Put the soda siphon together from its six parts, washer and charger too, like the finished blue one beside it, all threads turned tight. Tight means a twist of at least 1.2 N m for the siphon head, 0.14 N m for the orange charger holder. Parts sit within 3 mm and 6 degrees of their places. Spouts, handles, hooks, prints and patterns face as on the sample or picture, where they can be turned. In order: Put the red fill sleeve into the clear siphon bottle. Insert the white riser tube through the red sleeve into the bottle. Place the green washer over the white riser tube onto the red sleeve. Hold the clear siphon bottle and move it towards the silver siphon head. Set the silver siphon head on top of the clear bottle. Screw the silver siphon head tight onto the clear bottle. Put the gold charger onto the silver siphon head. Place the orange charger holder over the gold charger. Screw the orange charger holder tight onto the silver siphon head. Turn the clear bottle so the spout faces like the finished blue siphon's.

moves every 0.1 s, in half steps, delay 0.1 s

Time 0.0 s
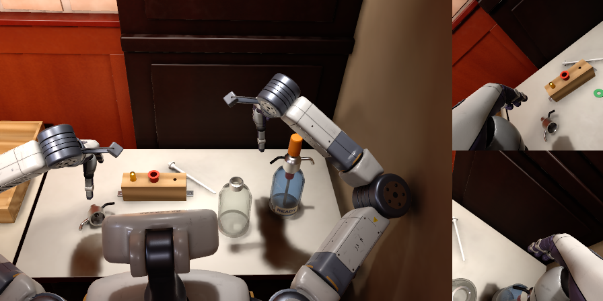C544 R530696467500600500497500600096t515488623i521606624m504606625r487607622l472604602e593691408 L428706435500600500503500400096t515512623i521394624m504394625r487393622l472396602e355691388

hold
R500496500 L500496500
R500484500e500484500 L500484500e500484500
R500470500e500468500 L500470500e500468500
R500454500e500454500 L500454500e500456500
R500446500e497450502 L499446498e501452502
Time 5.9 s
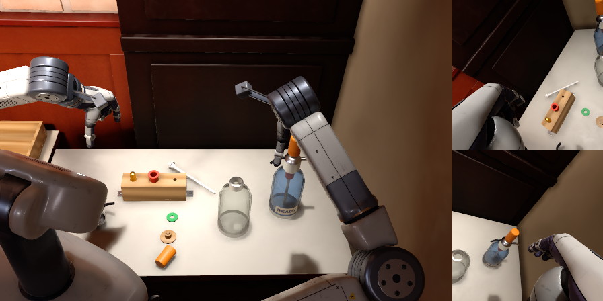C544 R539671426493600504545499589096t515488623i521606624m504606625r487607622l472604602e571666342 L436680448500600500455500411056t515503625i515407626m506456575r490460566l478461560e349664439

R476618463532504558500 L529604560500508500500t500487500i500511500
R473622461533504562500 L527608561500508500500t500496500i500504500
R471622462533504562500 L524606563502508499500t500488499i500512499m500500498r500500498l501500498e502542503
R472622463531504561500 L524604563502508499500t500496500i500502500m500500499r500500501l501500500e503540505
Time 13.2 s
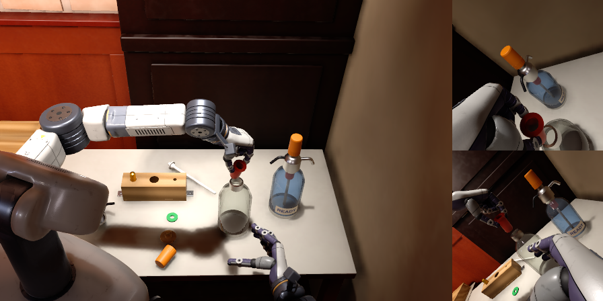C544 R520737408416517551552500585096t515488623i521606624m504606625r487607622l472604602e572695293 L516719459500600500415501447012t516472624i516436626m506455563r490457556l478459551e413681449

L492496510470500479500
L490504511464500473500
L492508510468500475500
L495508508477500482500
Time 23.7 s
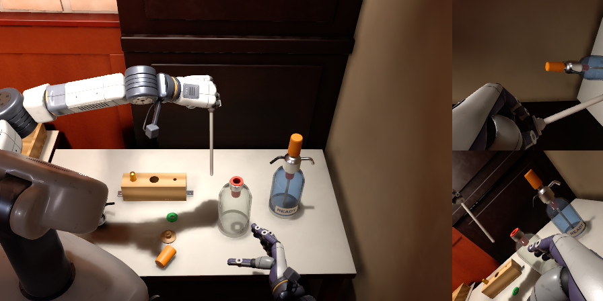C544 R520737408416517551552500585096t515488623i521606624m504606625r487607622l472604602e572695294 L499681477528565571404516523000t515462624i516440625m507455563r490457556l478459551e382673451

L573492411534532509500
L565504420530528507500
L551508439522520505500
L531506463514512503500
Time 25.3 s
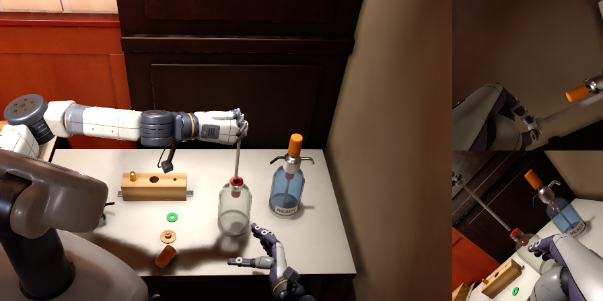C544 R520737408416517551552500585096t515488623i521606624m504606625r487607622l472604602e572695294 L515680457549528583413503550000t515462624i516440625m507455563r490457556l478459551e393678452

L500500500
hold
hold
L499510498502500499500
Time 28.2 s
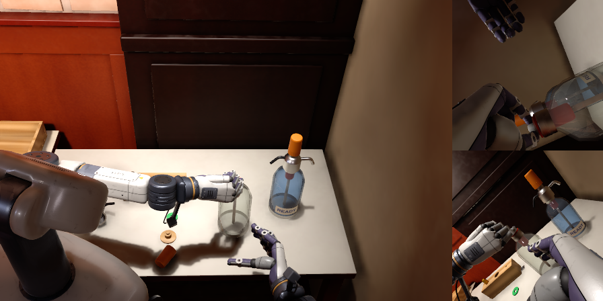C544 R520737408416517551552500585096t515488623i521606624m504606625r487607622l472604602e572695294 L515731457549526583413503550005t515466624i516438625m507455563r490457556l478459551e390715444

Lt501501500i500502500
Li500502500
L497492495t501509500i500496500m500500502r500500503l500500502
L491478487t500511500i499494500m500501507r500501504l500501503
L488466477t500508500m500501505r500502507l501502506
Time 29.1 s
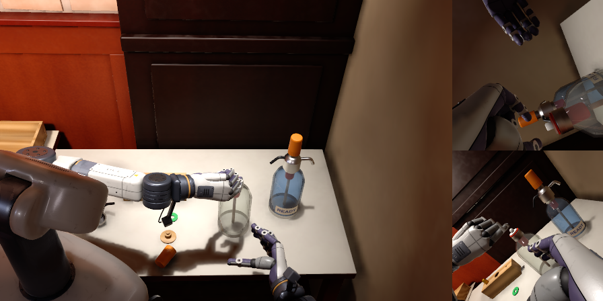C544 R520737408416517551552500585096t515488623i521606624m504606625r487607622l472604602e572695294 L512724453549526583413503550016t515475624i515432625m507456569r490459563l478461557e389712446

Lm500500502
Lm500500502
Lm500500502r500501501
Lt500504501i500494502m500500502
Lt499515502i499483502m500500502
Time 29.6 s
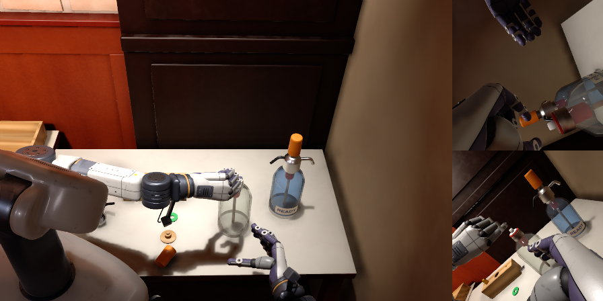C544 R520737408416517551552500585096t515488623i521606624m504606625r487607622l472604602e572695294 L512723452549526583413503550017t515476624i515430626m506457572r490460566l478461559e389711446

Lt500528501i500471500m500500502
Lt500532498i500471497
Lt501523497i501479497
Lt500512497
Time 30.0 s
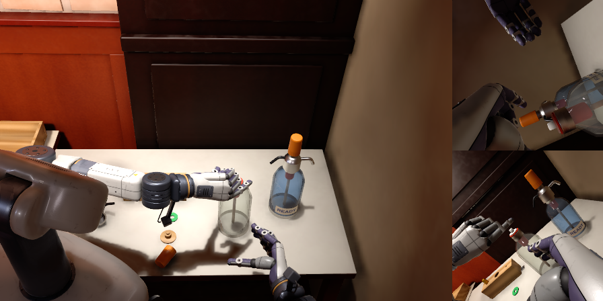C544 R520737408416517551552500585096t515488623i521606624m504606625r487607622l472604602e572695294 L512723452549526583413503550061t515505625i515400625m506457574r490460566l478461559e389711446

hold
hold
L484516505490500506500t500490501i500505501
L467534512476500515500t500484500i500512501
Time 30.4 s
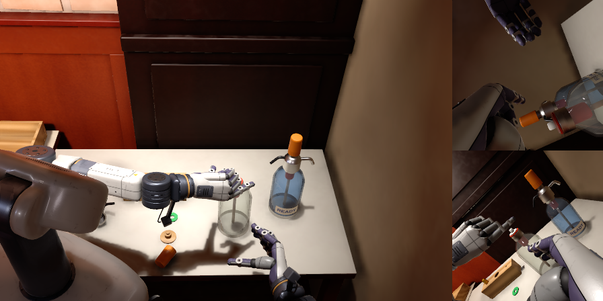C544 R520737408416517551552500585096t515488623i521606624m504606625r487607622l472604602e572695294 L512724452549526583413503550071t515512623i515396624m506457574r490460566l478461559e389711446

L450554518462500522500t500485498i500512501
L438566523452500528500t500489493i500508499
L432576527445500533500t501488486i500509490
L430576528445500533500t501490485i500511484
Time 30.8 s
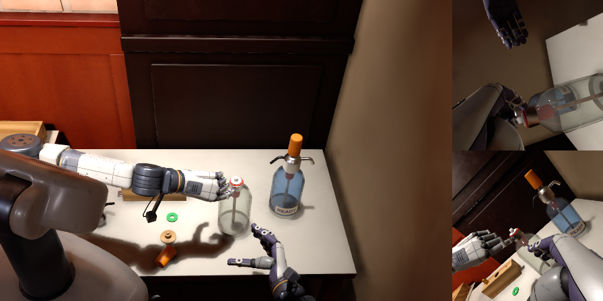C544 R520737408416517551552500585096t515488623i521606624m504606625r487607622l472604602e572695294 L502736456542555572413502549045t515493620i515410625m506457574r490460566l478461559e382704448

L435572525448500531500t500495491i501511483e477412512
L441566523452498528500t499498497i500500499
L444562524455498526500t500498498i500498501e498462504
L442566525453498527500t500499501i500501499e493514497
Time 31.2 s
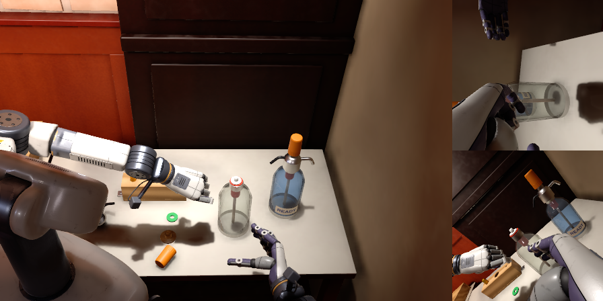C544 R520737408416517551552500585096t515488623i521606624m504606625r487607622l472604602e572695294 L488751460528583549412501548032t516485608i516420613m506457574r490460566l478461559e377688450

L441572523449500528500t500497500i501506494m500500499r500499498l501500499
L438576523447500529500t500495500i501508495m500500497r500500497l501500497
L441574523449500528500t500500499i499499500m500500501r500500501l501500500
L454558517459500521500t500502499i499498500r500500502
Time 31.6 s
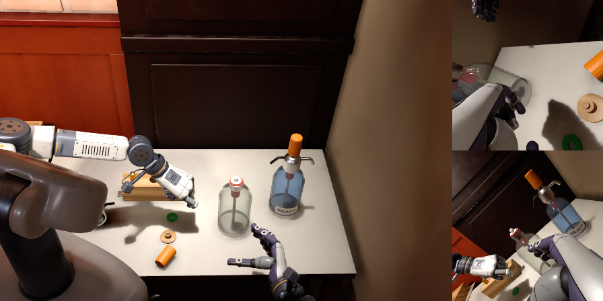C544 R520737408416517551552500585096t515488623i521606624m504606625r487607622l472604602e572694294 L474768465507599514412500547025t516481608i516426608m506457572r490460564l479461558e377696449

L467542512470500517500t500503499i500497500m500500502r500500502l500500502
hold
L494506502495500503500
hold
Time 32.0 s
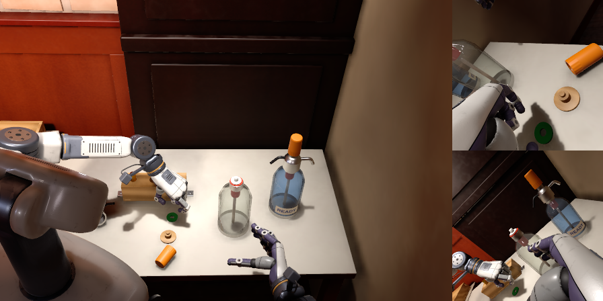C544 R520737408416517551552500585096t515488623i521606624m504606625r487607622l472604602e572694294 L470774466500600500412500548029t516484607i516423608m506457574r490460566l479461559e379700449

hold
L500504500
L499522503
L499542503
L498548501e512520497
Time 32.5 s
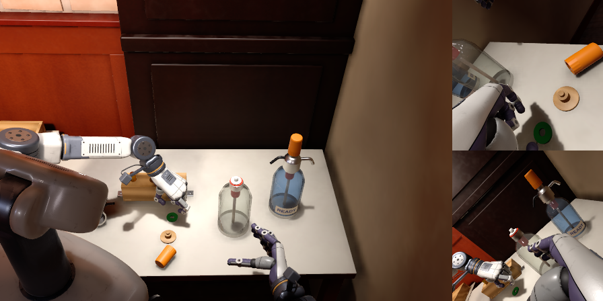C544 R520737408416517551552500585096t515488623i521606624m504606625r487607622l472604602e572694294 L469775466500600500412500548029t516484607i516423608m506457574r490460566l479461559e380701448

L498540501
L500534500
L502528499
L500518500
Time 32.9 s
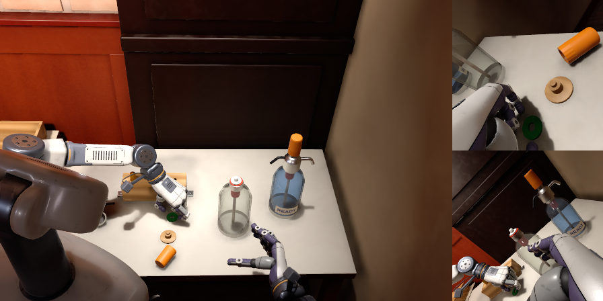C544 R520737408416517551552500585096t515488623i521606624m504606625r487607622l472604602e572695294 L469784466500600500412500548029t516484607i516423608m506457574r490460566l479461559e382706447

hold
hold
Lt501495500i500505500
hold
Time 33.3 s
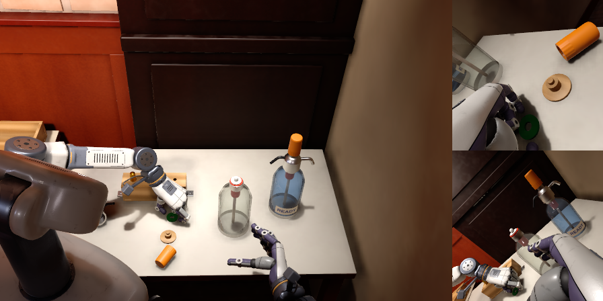C544 R520737408416517551552500585096t515488623i521606624m504606625r487607622l472604602e572695294 L469785466500600500412500548028t516483607i516424607m506457574r490460566l479461559e382706447

hold
Lt500497500i500505501
hold
Lt500498500i500505501
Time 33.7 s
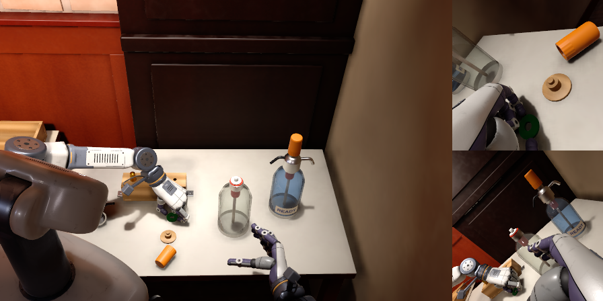C544 R520737408416517551552500585096t515488623i521606624m504606625r487607622l472604602e572695294 L470785466500600500412500548020t517478607i517429607m506457574r490460566l479461559e382706447

Li500505500
Lt501497500i501505500
Lt500501500i500501500
Lt500498499i500502499m500500499r500500499l500500499
Lt500497499i500503499m500500497r500500497l500500497
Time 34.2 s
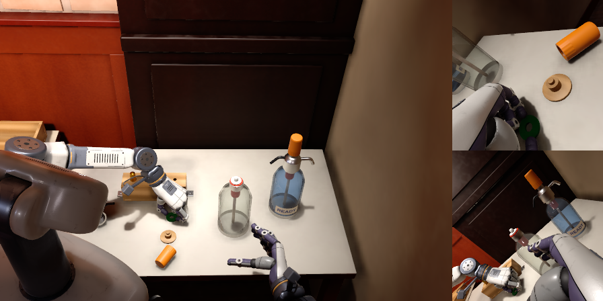C544 R520737408416517551552500585096t515488623i521606624m504606625r487607622l472604602e572695294 L470785466500600500412500548018t517478607i517433608m506457574r490460566l479461559e382706447

Lt500495499i500504499
Lt500496499i501504499m500500497r500500497
Li501505499m500500497r500500497l501499498
Lm500500497l501499498
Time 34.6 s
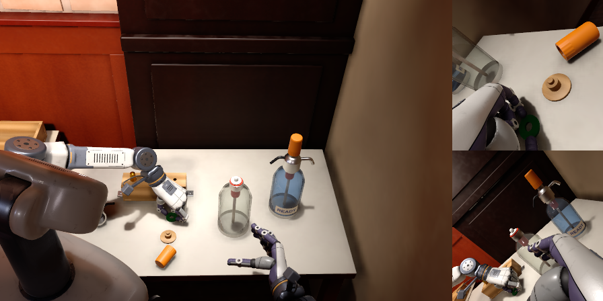C544 R520737408416517551552500585096t515488623i521606624m504606625r487607622l472604602e572695294 L469785466500600500412500548017t517476607i517432608m506457571r490460563l478461557e382706447

Li501506498m500500497r500500497l501499498
L500498500
L500490500m500500497r500499497l500500498
L500480500
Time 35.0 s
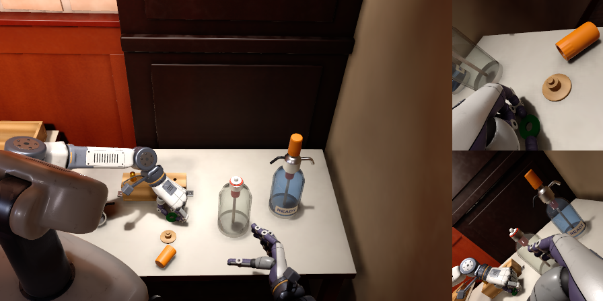C544 R520737408416517551552500585096t515488623i521606624m504606625r487607622l472604602e572695294 L469785466500600500412500548017t517476607i518432608m506456567r490460559l479459554e382706447

L500474500t500496498m500500497r500499498l500500498
L502472499
L504468500500498500500m500499498r500499498l500499498
L512450500500496500500
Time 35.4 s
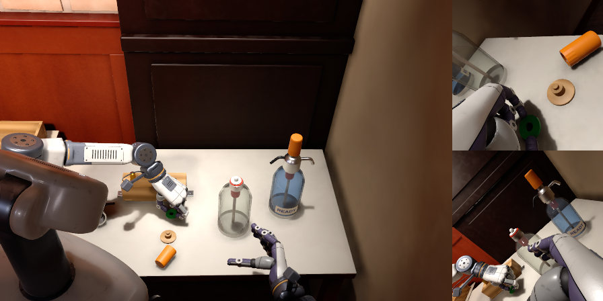C544 R520737408416517551552500585096t515488623i521606624m504606625r487607622l472604602e572695294 L470779466500600500412500547017t517476607i518432608m506456564r490459557l478459552e381703448

L522422498500492500500e498452511
L530398495500488500500m500499499r499498499e499440513
L535384495500486500500e500432512
L539380494500484500500e506432510
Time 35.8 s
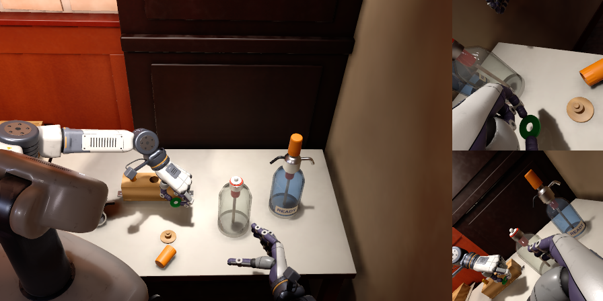C544 R520737408416517551552500585096t515488623i521606624m504606625r487607622l472604602e572695294 L475761465500600501409500541017t517476607i518432608m506455563r490457556l478459551e380692450

L543380494498484501500e517434508
L554384492498484501500e530438507
L565392490500486500500e543440504
L580398487500486500500
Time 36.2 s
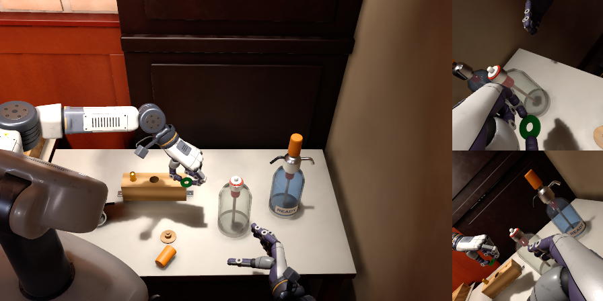C544 R520737408416517551552500585096t515488623i521606624m504606625r487607622l472604602e572694294 L484740464500600500405500531017t517476607i518432608m506455563r490457556l478458551e383682451

L587404487500486500500
L596420487500484500500
L605446486502484499500e592464489
L600470486502486499500e590476485
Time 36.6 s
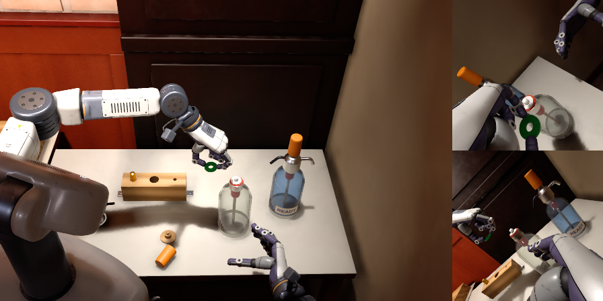C544 R520737408416517551552500585096t515488623i521606624m504606625r487607622l472604602e572695293 L501722461500600500402500521017t517476607i518432608m506455563r490457556l478458551e397672451

L582490488500490500500e575486483
L552502493499492498500
L525504498
hold
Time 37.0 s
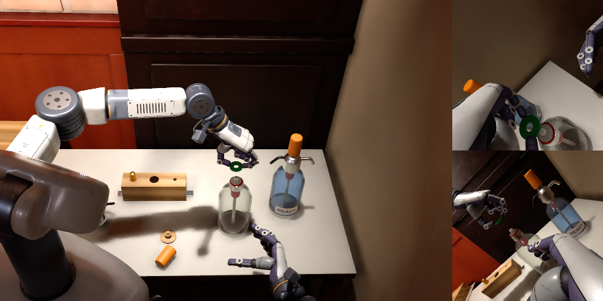C544 R520737408416517551552500585096t515488623i521606624m504606625r487607622l472604602e572695294 L516720459500600500401500515017t517476607i518432608m506455563r490457556l478458551e413669448

hold
hold
L500520500500500504500
L501540502498500508500
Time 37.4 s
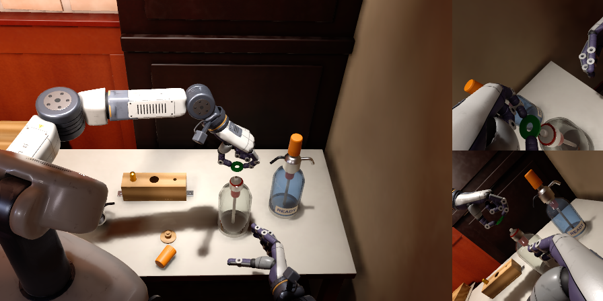C544 R520737408416517551552500585096t515488623i521606624m504606625r487607622l472604602e572695294 L516721459500600500401500515017t517476607i518432608m506455563r490457556l478458551e413669448

L501546502495500508500
L499536503496500505500
L500528500
L499524498
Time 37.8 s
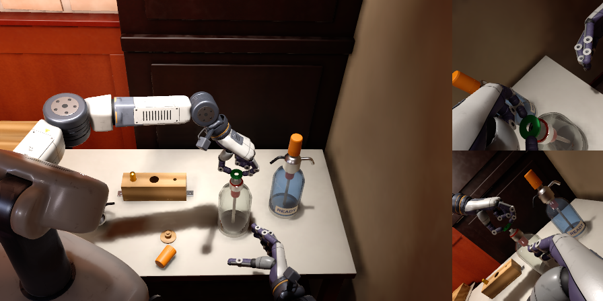C544 R520737408416517551552500585096t515488623i521606624m504606625r487607622l472604602e572695294 L516729459496600498401496514017t517476607i518432608m506455563r490457556l478458551e415673447

L500520500
L500520500
hold
hold
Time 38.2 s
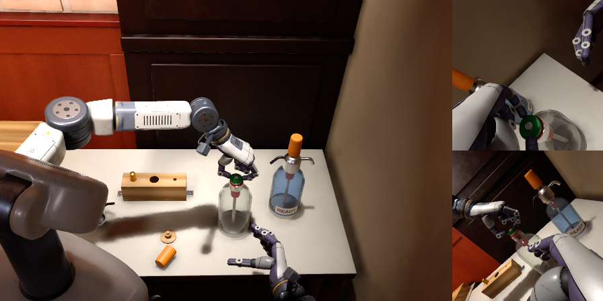C544 R520737408416517551552500585096t515488623i521606624m504606625r487607622l472604602e572695294 L516733459495600498401496515017t517476607i518432608m506455563r490457556l478458551e416676448

hold
L500500500
hold
Lt499498499i500503499
Lt500501500i500501500
Lt500502500i500498500
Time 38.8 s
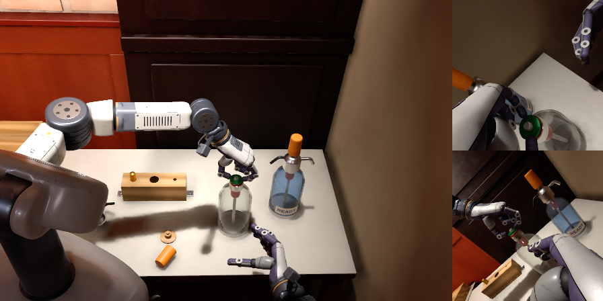C544 R520737408416517551552500585096t515488623i521606624m504606625r487607622l472604602e572695294 L516733459496600498401496515018t517476607i517432608m506455563r490457556l478458551e416676448

Lt500505500i500495500
Li499493500m500501503r500501502l500501501
Lm500501506r501503503l501503503
Lr500501505l501502505
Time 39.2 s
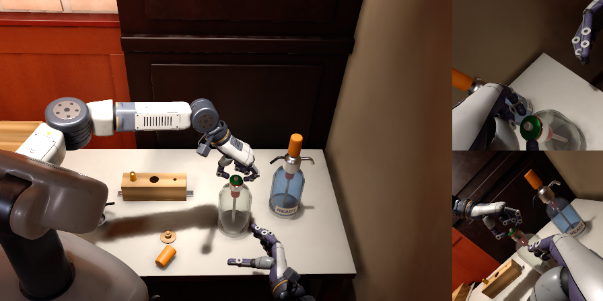C544 R520737408416517551552500585096t515488623i521606624m504606625r487607622l472604602e572695294 L516733459496600498401496515025t517481607i517426608m506456565r490458557l478460552e416676448

Lm500500506r500501503
L500490500t499503500i500497500m500500505r500499505
L500472500m500501505r500501505l500499503e502478499
L501456502r500501505
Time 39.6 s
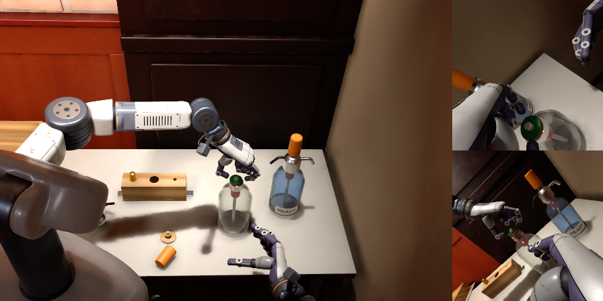C544 R520737408416517551552500585096t515488623i521606624m504606625r487607622l472604602e572695294 L516731459496600498401496514028t516483607i516424608m506456572r490459563l479461556e416675448

L502454499l500500502
L502466499l500500501
Ll500500501
Ll501500501
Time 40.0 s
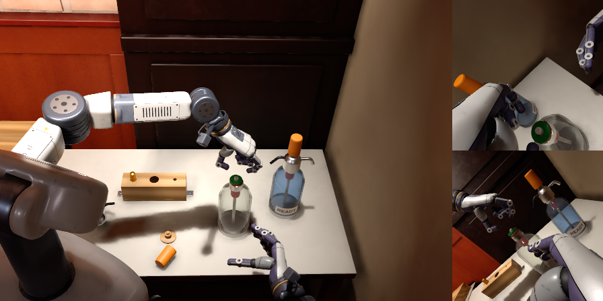C544 R520737408416517551552500585096t515488623i521606624m504606625r487607622l472604602e572695294 L517724459496600498401496515029t516484607i516423608m506457574r490460566l478460558e416671447

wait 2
Lt500500501i499499502
Lt501504508i498493510
Lt502513515i498483516
Lt498522515i499478513
Lt498522508i501484506
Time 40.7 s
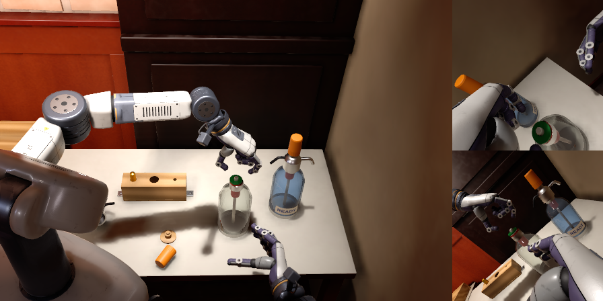C544 R520737408416517551552500585096t515488623i521606624m504606625r487607622l472604602e572694294 L517724459496600498401496515044t518492619i514409622m506457574r490460566l479460559e416671447

Lt499514502
Lt500506499i501495499
Lt500503499
hold
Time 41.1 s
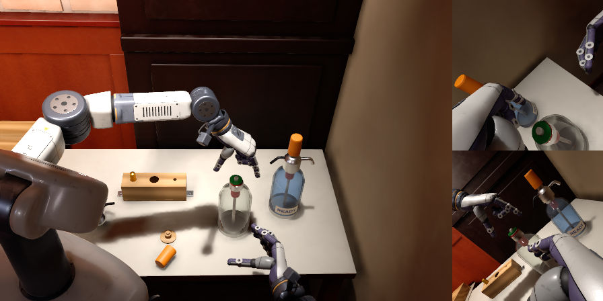C544 R520737408416517551552500585096t515488623i521606624m504606625r487607622l472604602e572694294 L517724459496600498401496515069t516511624i515397624m506457574r490460566l479460559e416671447

hold
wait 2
Rt500499499i500502499
Rt500492497i500509496m500505498r500502499
Rt499485492i500515491m500514492r500509495l499505497
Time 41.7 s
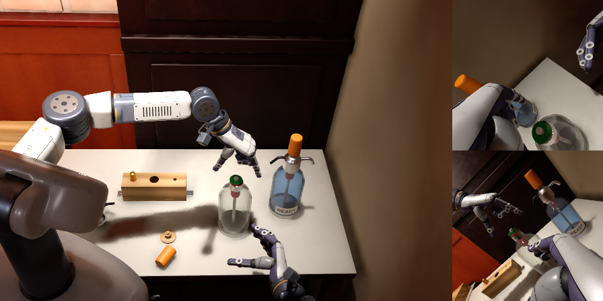C544 R520737408416517551552500585096t515486622i521606624m504607625r487607621l472604602e572694294 L517724459496600498401496515072t515512623i515394624m506457574r490460566l479460559e416671447

Rt501480487i500522485m500516489r500515490l499511492
Rt501483487m500515488r500517488l498518484
Rt499491491i500509491l499514487
Rt499496494i500505495m500508493r500508494
